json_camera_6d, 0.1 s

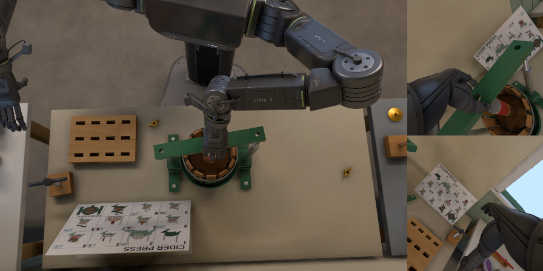R -484 -82 947, 1 31 95, 11 94 -31, 81, tips 13 -31 89, 18 110 90, 3 111 91, -10 111 88, -26 106 69. L 16 24 967, -1 14 99, 8 -99 14, 33, tips 21 -15 107, 21 -62 106, 2 -58 103, -11 -54 100, -24 -76 91. Base. Camera 2048, 0 -21 -98
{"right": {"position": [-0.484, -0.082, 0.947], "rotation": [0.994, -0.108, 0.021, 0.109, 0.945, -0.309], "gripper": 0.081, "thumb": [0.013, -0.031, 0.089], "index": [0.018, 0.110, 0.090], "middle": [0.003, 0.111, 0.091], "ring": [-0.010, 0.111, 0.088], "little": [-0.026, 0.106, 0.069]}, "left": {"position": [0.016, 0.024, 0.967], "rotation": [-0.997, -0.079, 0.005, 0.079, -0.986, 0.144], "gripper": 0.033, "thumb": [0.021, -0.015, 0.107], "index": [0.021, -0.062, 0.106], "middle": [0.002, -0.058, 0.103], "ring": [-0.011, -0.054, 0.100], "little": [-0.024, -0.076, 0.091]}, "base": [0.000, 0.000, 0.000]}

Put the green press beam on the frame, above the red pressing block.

{"right": {"position": [-0.484, -0.083, 0.947], "rotation": [0.994, -0.107, 0.023, 0.109, 0.945, -0.309], "gripper": 0.081, "thumb": [0.013, -0.031, 0.089], "index": [0.018, 0.110, 0.090], "middle": [0.003, 0.110, 0.091], "ring": [-0.010, 0.111, 0.088], "little": [-0.026, 0.106, 0.069]}, "left": {"position": [0.020, 0.024, 0.964], "rotation": [-0.980, -0.197, -0.002, 0.195, -0.972, 0.132], "gripper": 0.018, "thumb": [0.017, -0.054, 0.094], "index": [0.019, -0.047, 0.103], "middle": [0.004, -0.046, 0.098], "ring": [-0.010, -0.042, 0.095], "little": [-0.023, -0.077, 0.091]}, "base": [0.000, 0.000, 0.000]}
